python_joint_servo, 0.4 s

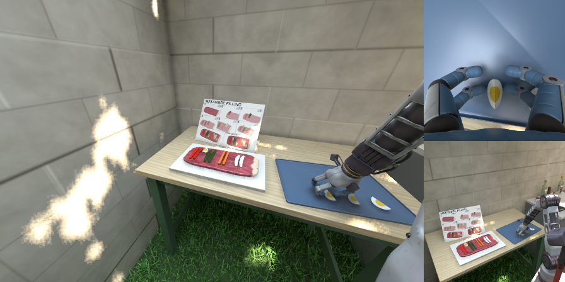R joints 41 20 122 29 24 30, 736 -298 14, 34 -3 -94, -10 -100 -1, 34, tips 18 -26 131, 18 25 130, -18 25 131, -18 -25 131. Torso joints 309. Base. Camera 333 186 460, 89 -4 -46, -4 -100 0
arm.servo_j([0.708, 0.355, 2.128, 0.503, 0.422, 0.526])
arm.gripper.move(0.034)
arm.move_thumb(0.018, -0.026, 0.131)
arm.move_index(0.018, 0.025, 0.130)
arm.move_middle(-0.018, 0.025, 0.131)
arm.move_ring(-0.018, -0.025, 0.131)
torso.move(0.309)
base.move(0.000, 0.000, 0.000)

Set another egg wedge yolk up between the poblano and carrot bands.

arm.servo_j([0.708, 0.357, 2.129, 0.507, 0.420, 0.523])
arm.gripper.move(0.023)
arm.move_thumb(0.018, -0.020, 0.131)
arm.move_index(0.018, 0.019, 0.130)
arm.move_middle(-0.018, 0.019, 0.131)
arm.move_ring(-0.018, -0.019, 0.131)
